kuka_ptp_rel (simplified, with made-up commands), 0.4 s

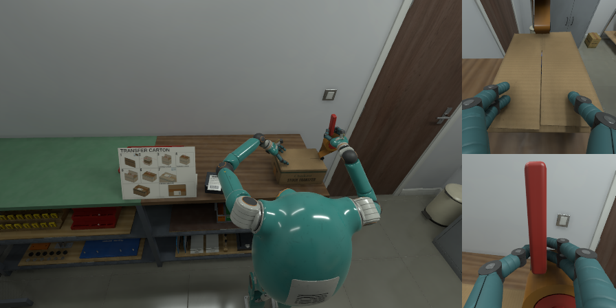R joints 32 44 5 129 16 -64 112, 558 -318 348, 100 1 -2, 1 -98 17, 16, tips 0 -17 145, 12 16 146, -12 15 145. L joints 77 31 -52 70 103 -59 40, 557 -83 153, 5 -78 -63, -100 0 -7, 92, tips 0 55 146, 12 -54 147, -12 -54 146. Torso joints 484. Base. Camera -532 366 1135, 75 -8 -66, -7 -100 4

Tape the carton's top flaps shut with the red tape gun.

R: PTP_REL {A1 -0.70, A2 -1.25, A3 -1.23, A4 0.42, A5 -1.70, A6 0.49, A7 -0.23}
R: GRIP(1.0)
L: PTP_REL {A1 0.02, A2 -0.05, A3 -0.01, A4 -0.08, A5 0.00, A6 -0.01, A7 -0.03}
L: GRIP(100.0)
